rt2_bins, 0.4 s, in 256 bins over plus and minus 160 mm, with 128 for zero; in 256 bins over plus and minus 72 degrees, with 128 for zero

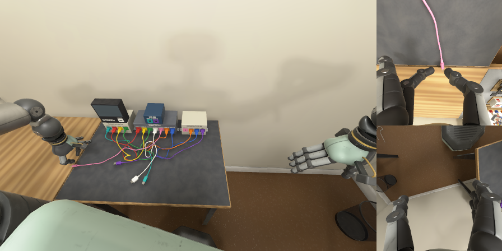R 424 -329 277, 0 0 -100, 0 100 0, 126, tips 0 -75 145, 23 74 147, 0 74 147, -23 74 147. L 323 644 83, -2 17 -98, -99 -16 -1, 19, tips 0 19 145, 23 -96 135, 0 -17 147, -23 -103 129. Base. Camera 129 21 700, 64 17 -75, 25 -97 0

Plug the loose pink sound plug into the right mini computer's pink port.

0 128 128 128 128 128 128 0 128 128 128 128 128 128 128 128 128 128 128 128 116 145 91 127 128 138 216 128 128 128 128 128 128 128 128 128 128 128 128 128 128 128
